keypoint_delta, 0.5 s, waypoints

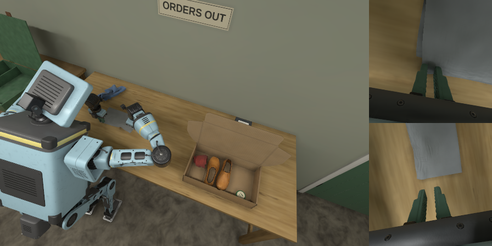R -281 958 714, -23 94 27, 35 -18 92, 16. L -538 1057 799, 0 100 0, 93 0 -35, 13. Base. Camera 1071, 5 79 61, 100 -6 0

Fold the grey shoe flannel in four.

R500500500 L500502501487500504512500494 B500500500
